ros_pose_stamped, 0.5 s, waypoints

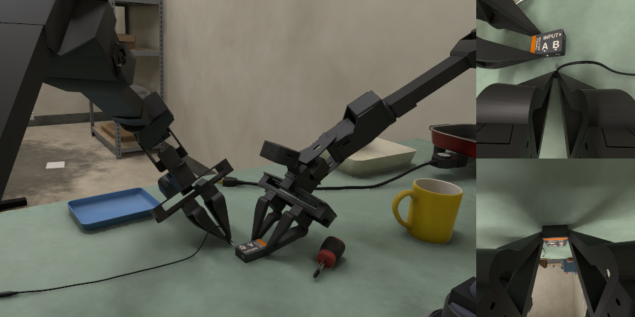R 303 41 17, -1 70 -71, -100 -2 -1, 29. L 355 80 17, -54 -38 -75, -5 91 -42, 5. Camera -128 394 336, 78 -54 -31, -55 -83 5
right_pose: {position: {x: 0.3031, y: 0.0407, z: 0.0165}, orientation: {x: -0.662, y: 0.646, z: 0.268, w: 0.268}}
right_gripper: {position: 0.0293}
left_pose: {position: {x: 0.3553, y: 0.0799, z: 0.0168}, orientation: {x: -0.039, y: -0.936, z: 0.213, w: 0.278}}
left_gripper: {position: 0.0054}

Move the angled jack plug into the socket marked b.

right_pose: {position: {x: 0.3033, y: 0.0408, z: 0.0165}, orientation: {x: -0.664, y: 0.645, z: 0.271, w: 0.265}}
right_gripper: {position: 0.0195}
left_pose: {position: {x: 0.3521, y: 0.0797, z: 0.0204}, orientation: {x: -0.038, y: -0.936, z: 0.213, w: 0.279}}
left_gripper: {position: 0.0000}
